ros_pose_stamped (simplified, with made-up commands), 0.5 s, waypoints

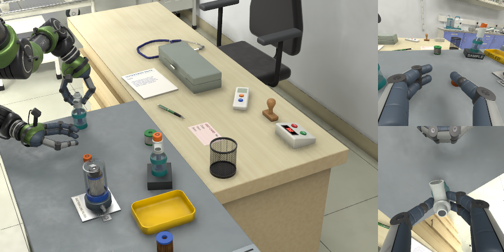R 475 145 102, -5 4 -100, -77 64 7, 18, tips 0 -18 144, 12 16 145, -12 18 145. L 384 18 57, 85 -49 -21, -50 -87 0, 35, tips 0 27 146, 12 -25 146, -12 -25 146. Camera -186 -1314 976, 51 67 -53, 79 -61 -1
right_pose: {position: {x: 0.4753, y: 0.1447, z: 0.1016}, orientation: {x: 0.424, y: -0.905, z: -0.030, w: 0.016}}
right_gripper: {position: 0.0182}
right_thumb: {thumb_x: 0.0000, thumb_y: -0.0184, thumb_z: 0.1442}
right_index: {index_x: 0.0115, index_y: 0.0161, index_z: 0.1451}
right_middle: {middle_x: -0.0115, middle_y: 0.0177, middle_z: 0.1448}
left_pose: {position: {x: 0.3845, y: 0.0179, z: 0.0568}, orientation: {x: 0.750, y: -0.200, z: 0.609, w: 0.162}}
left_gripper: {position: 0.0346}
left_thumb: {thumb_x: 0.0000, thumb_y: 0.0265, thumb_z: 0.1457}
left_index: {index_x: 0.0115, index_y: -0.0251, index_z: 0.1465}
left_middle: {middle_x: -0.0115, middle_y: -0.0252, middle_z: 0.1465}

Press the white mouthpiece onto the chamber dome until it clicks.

right_pose: {position: {x: 0.4742, y: 0.1430, z: 0.0794}, orientation: {x: 0.424, y: -0.905, z: -0.029, w: 0.018}}
right_gripper: {position: 0.0029}
right_thumb: {thumb_x: 0.0000, thumb_y: 0.0148, thumb_z: 0.1254}
right_index: {index_x: 0.0115, index_y: -0.0108, index_z: 0.1324}
right_middle: {middle_x: -0.0115, middle_y: -0.0073, middle_z: 0.1339}
left_pose: {position: {x: 0.3848, y: 0.0176, z: 0.0567}, orientation: {x: 0.751, y: -0.200, z: 0.608, w: 0.162}}
left_gripper: {position: 0.0347}
left_thumb: {thumb_x: 0.0000, thumb_y: 0.0268, thumb_z: 0.1458}
left_index: {index_x: 0.0115, index_y: -0.0250, index_z: 0.1466}
left_middle: {middle_x: -0.0115, middle_y: -0.0251, middle_z: 0.1466}
